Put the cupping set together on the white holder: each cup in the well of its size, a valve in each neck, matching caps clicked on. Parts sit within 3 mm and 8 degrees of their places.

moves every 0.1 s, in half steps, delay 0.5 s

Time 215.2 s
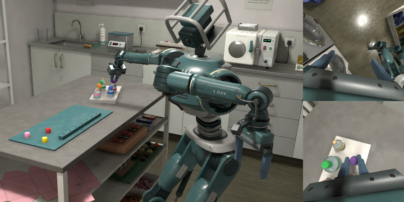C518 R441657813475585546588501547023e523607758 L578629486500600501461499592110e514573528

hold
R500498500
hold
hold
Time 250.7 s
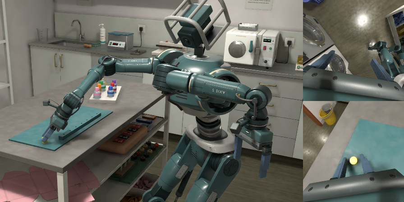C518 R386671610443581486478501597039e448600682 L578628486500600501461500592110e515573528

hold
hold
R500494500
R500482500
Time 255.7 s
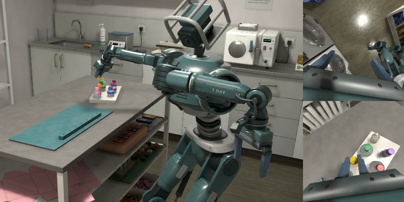C518 R420643789458581541570500571023e516610758 L578628486500600501461500592110e515573528

R505518529
R504518515500502500500
R501516506
R498510500
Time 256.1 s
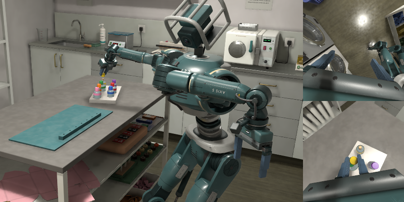C518 R424645810463581545578500563023e514609757 L578628486500600501461500592110e515573528

R500506498
R500504498
R500502500
hold
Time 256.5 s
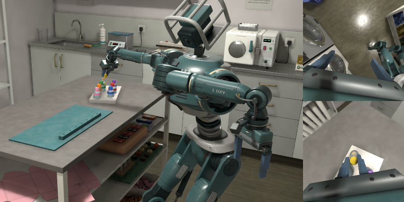C518 R426649817464581547580500560023e512608757 L578628486500600501461500592110e515573528

hold
R489502516
R479504531
R477506529
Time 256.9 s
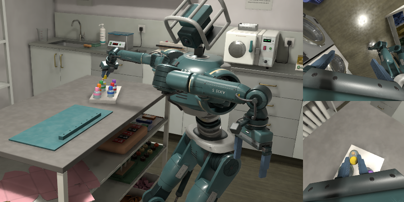C518 R425650817465581547580500560023e512608757 L578628486500600501461500592110e515573528

R487506518
R494512509
R499518504
R500520500e500508498
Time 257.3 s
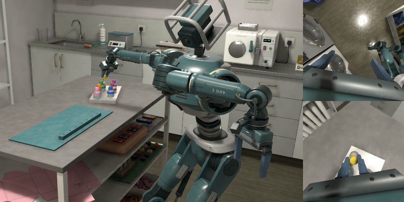C518 R424651820465581547580501560023e510608757 L578628486500600501461500592110e515573528

R500518500
R500520500
R502524500
R502526500
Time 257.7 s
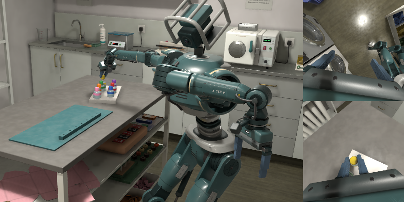C518 R421653823465581547580500560023e503605756 L578628486500600501461500592110e515573528

R502532500498500498500
R502534500
R502530502
R502522502
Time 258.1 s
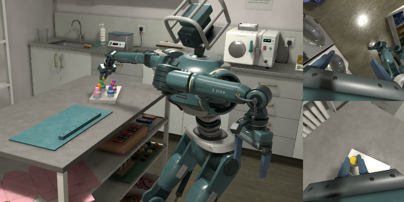C518 R421656823464580548580501560023e503606755 L578628486500600501461500592110e515573528

R502510500
R502500500
R502492500
R502490498
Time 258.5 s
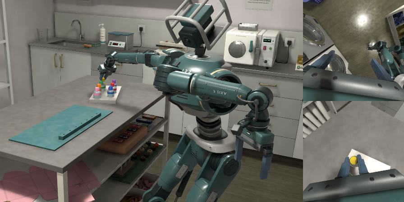C518 R421657823463579549580500560023e503606755 L578629486500600501461499592110e515573528

R500492498
hold
hold
R500506498
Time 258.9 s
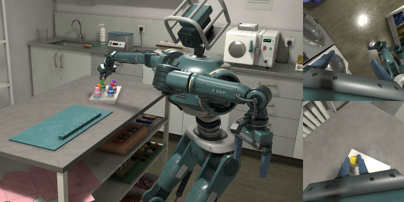C518 R421657823464580548580500560023e503606755 L578628487500600500461500592110e515573528

R500512498
hold
hold
hold
R502502500498500500516
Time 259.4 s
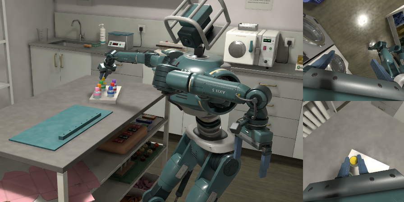C518 R421655823464580548580500560023e503606755 L578628486500600500461500592110e515573528

hold
hold
hold
hold
hold
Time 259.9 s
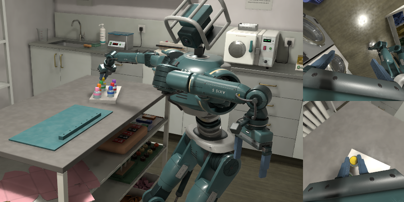C518 R421657823464580548580500560023e503605755 L578628486500600501461500592110e515573528

R500486500
R500466498
R500442498
R503422496e502498502
R506408489e504500503
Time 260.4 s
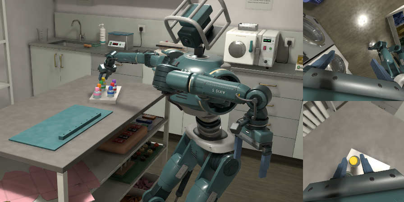C518 R421657823464581547580500560039e503606755 L578628486500600501461500592110e515573528

R513404480500500500540e510502504
R524412465500500500540e521510506
R536426451500502500540
R544458442500502500540
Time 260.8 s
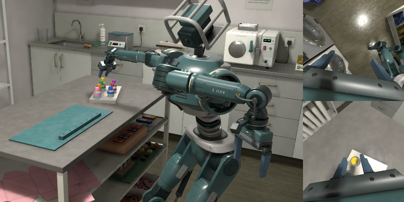C518 R421650823464581547580501560039e504605756 L578628486500600500461500592110e515573528

R544486440500500500540
R537506449498500498540
R527512460498500498535
R517518472e525520498
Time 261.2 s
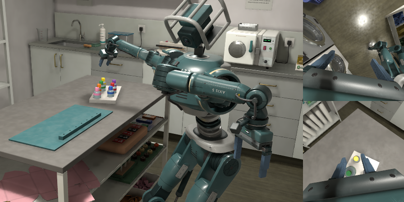C518 R424630818464580547580501560048e507606756 L578628486500600500461500592110e515573528

R511518484
R503512492
hold
hold
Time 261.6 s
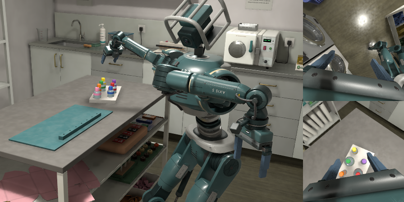C518 R434624807465580548580500559084e517611758 L578628486500600500461500592110e515573528

R500500500
hold
hold
hold
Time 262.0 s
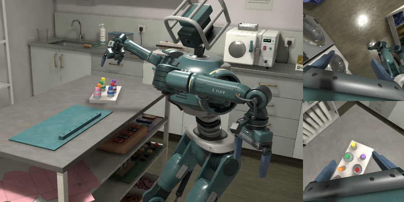C518 R436627803465581547580500559110e521614757 L578628486500600500461500592110e515573528

hold
hold
hold
hold
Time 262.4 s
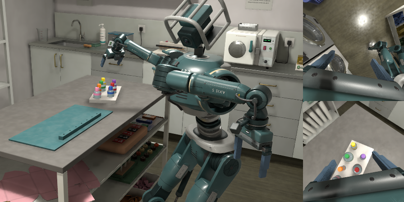C518 R436627803465581547580500559110e521614757 L578628486500600501461500592110e515573528

hold
hold
hold
hold
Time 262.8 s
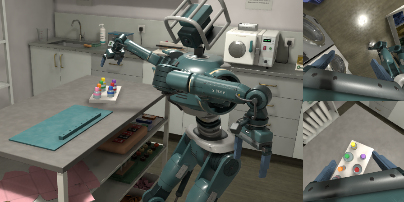C518 R436627803465581547580500559110e521614757 L578628486500600501461500592110e515573528

done
